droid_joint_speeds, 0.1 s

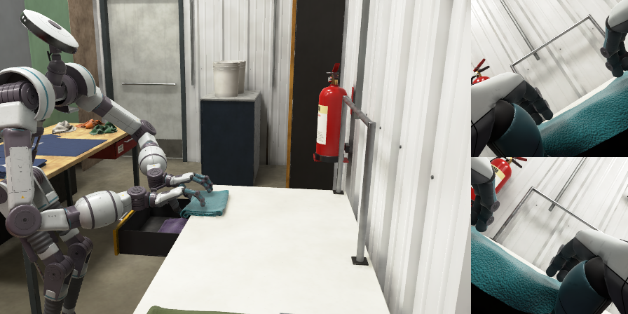R joints 30 26 -41 106 -55 -40 80, 719 -67 806, 76 6 -64, 64 5 77, 69, tips 22 14 154, 30 102 155, 6 105 154. L joints 61 45 -83 108 -49 -62 107, 716 108 809, 76 -7 -65, -65 6 -76, 66, tips 22 -16 153, 30 -101 154, 6 -104 154. Torso joints 487. Base. Camera 1114 -1736 1502, -13 96 -26, 99 13 0

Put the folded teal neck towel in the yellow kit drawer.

[-0.02, 0.00, 0.00, 0.04, 0.01, -0.03, -0.03, 0.45, 0.003, 0.043, 0.001, 0.000, -0.043, 0.000, 0.000, -0.023, 0.000, 0.00, 0.02, 0.01, 0.05, 0.02, -0.01, -0.03, 0.47, 0.002, -0.034, 0.001, 0.000, 0.035, 0.000, 0.000, 0.024, 0.000, 0.000, 0.000, 0.000, 0.00]
